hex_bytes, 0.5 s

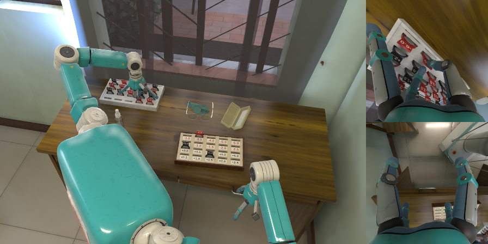R 239 1016 519, 0 100 0, -53 0 85, 126, tips 0 -73 123, 72 0 123, 0 72 123, -72 0 123. L -219 1126 1176, 0 100 -1, -19 -1 -98, 8, tips 0 10 123, 94 0 110, 0 -11 123, -94 0 111. Base. Camera 1197, 0 75 67, 100 0 0

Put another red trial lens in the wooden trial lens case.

8008008008008008000008008008008008008008008008008008008007FE804847800800800FFF8007BB7E87EC80080D80085D7D981580080F800800800
